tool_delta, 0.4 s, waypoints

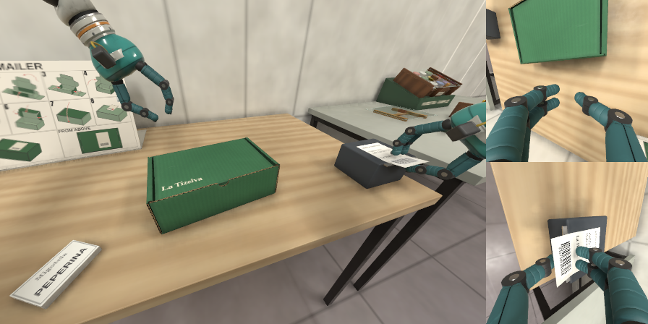R 364 188 303, -18 81 55, -24 -58 78, 24, tips 0 -21 145, 12 21 146, -12 20 147. L -198 108 389, 42 90 11, -86 43 -26, 22, tips 0 20 145, 12 -19 147, -12 -19 146. Base. Head 0 33. Camera 276, 0 55 84, 100 0 0

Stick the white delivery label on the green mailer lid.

R500496495501501499486t500508500i500494500m500492500 L500500500501500501499t500500500i500500500m500500500 B500500500
